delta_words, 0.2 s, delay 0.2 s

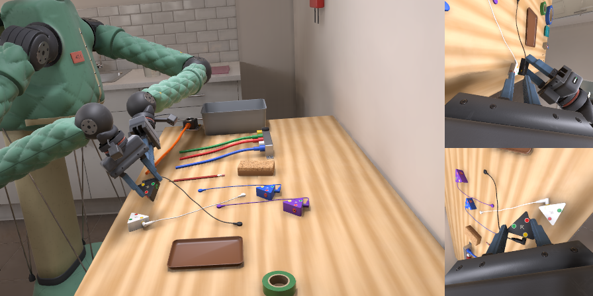R -221 429 1019, 51 86 5, -74 47 -48, 48. L -233 400 1110, 15 56 -81, -21 -78 -58, 19. Camera 524, -3 32 95, 100 8 0

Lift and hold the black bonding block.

R right 7 up 1 away 26 tipaway 5 tipright 2 close 10 L down 12 near 18 ccw 2 tipright 2
